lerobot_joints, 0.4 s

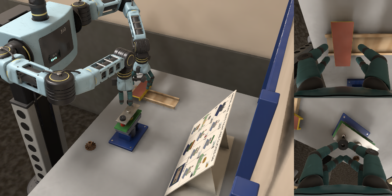R joints 91 13 -95 95 -90 84 -41, 418 26 173, 0 0 -100, 54 -84 0, 20, tips 18 -18 130, 19 18 131, -19 7 127, -19 -6 127. L joints 94 76 -120 124 -104 68 49, 365 298 73, 0 -1 -100, 100 -2 0, 70, tips 19 43 131, 19 -43 131, -19 -43 131, -19 43 131. Torso joints 781. Base. Camera 936 -879 1035, -32 71 -63, 90 43 1
{"right_j1.pos": 90.7, "right_j2.pos": 13.2, "right_j3.pos": -95.5, "right_j4.pos": 94.9, "right_j5.pos": -89.8, "right_j6.pos": 84.5, "right_j7.pos": -40.7, "right_grip.pos": 18, "right_thumb_x.pos": 18.1, "right_thumb_y.pos": -17.8, "right_thumb_z.pos": 130.3, "right_index_x.pos": 18.6, "right_index_y.pos": 18.4, "right_index_z.pos": 130.8, "right_middle_x.pos": -18.6, "right_middle_y.pos": 7.1, "right_middle_z.pos": 127.2, "right_ring_x.pos": -18.6, "right_ring_y.pos": -5.8, "right_ring_z.pos": 126.9, "left_j1.pos": 94.0, "left_j2.pos": 75.7, "left_j3.pos": -119.8, "left_j4.pos": 123.7, "left_j5.pos": -104.3, "left_j6.pos": 67.7, "left_j7.pos": 49.5, "left_grip.pos": 63, "left_thumb_x.pos": 18.6, "left_thumb_y.pos": 43.1, "left_thumb_z.pos": 131.4, "left_index_x.pos": 18.6, "left_index_y.pos": -43.1, "left_index_z.pos": 131.2, "left_middle_x.pos": -18.6, "left_middle_y.pos": -42.9, "left_middle_z.pos": 130.9, "left_ring_x.pos": -18.6, "left_ring_y.pos": 43.0, "left_ring_z.pos": 130.7, "t1.pos": 780.9, "forward.pos": 0.0, "left.pos": 0.0, "turn_left.pos": 0.0}

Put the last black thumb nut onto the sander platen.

{"right_j1.pos": 90.5, "right_j2.pos": 11.7, "right_j3.pos": -95.4, "right_j4.pos": 91.7, "right_j5.pos": -89.7, "right_j6.pos": 84.5, "right_j7.pos": -42.4, "right_grip.pos": 5, "right_thumb_x.pos": 18.1, "right_thumb_y.pos": -8.1, "right_thumb_z.pos": 127.3, "right_index_x.pos": 18.6, "right_index_y.pos": 2.2, "right_index_z.pos": 124.7, "right_middle_x.pos": -18.6, "right_middle_y.pos": 2.9, "right_middle_z.pos": 125.5, "right_ring_x.pos": -18.6, "right_ring_y.pos": -1.9, "right_ring_z.pos": 125.1, "left_j1.pos": 94.0, "left_j2.pos": 75.7, "left_j3.pos": -119.8, "left_j4.pos": 123.7, "left_j5.pos": -104.4, "left_j6.pos": 67.7, "left_j7.pos": 49.5, "left_grip.pos": 63, "left_thumb_x.pos": 18.6, "left_thumb_y.pos": 43.1, "left_thumb_z.pos": 131.4, "left_index_x.pos": 18.6, "left_index_y.pos": -43.4, "left_index_z.pos": 131.1, "left_middle_x.pos": -18.6, "left_middle_y.pos": -43.5, "left_middle_z.pos": 130.8, "left_ring_x.pos": -18.6, "left_ring_y.pos": 43.9, "left_ring_z.pos": 130.6, "t1.pos": 780.9, "forward.pos": 0.2, "left.pos": 0.0, "turn_left.pos": 0.0}
